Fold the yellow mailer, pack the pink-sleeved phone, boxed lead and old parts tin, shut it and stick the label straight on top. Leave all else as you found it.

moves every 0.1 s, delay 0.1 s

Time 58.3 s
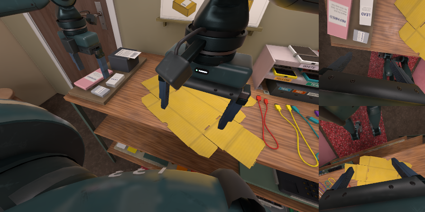C547 R514554292500600500411500546110e585511271 L440563349500600500589500454110e385516299 E526546

hold
R500498500 L500498500
R500492500e500492500 L500492500e500492500
R500484500e500484500 L500484500e500484500
R500478500e500479500 L500478500e500479500
R500474500e499477499 L500474500e501477500
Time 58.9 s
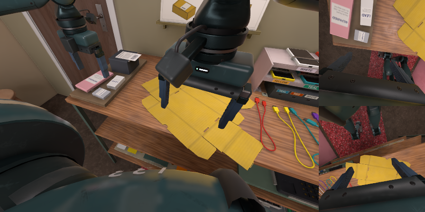C547 R514553293499600500411500546110e585512271 L440563349500600500589500454110e385517299 E526546

R500476500e499478499 L500477500e501478500
R500481500e500481500 L500481500e500480500
R500482500e500481501 L500482500e500481500
R500481500e500480500 L500480500e500480500
R500481500e500480500 L500480500e500480500
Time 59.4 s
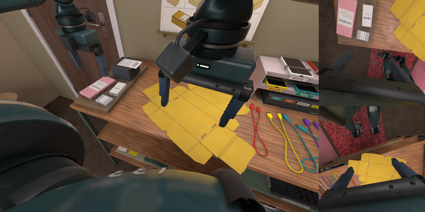C547 R514552293499600500411500546110e584512271 L440562349500600500589500454110e385516299 E526546

R500481500e500481500 L500481500e500480500
R500481500e500481500 L500482500e500481500
R500485500e501483501 L500485500e499483500
R500492500e501488501 L500491500e499489501
R500498500 L500498500
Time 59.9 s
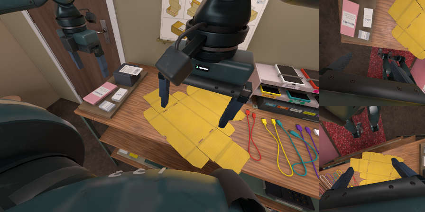C547 R514554293500600500411500546110e585512271 L440563349500600500589500454110e385516299 E526546

hold
hold
hold
hold
B500503502
B500510509
